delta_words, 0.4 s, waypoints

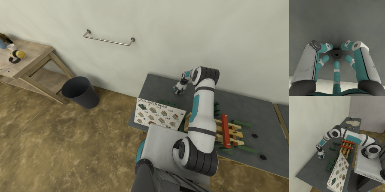R 382 921 598, 0 100 0, -48 0 88, 48, tips 0 -32 147, 31 -10 147, 19 26 147, -19 26 147, -30 -10 147. Base. Camera 949, 0 86 50, 100 0 0

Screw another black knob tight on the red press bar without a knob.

R left 1 down 10 tipaway 0 close 1t500501500i499500500m499499500r500500500l500500500
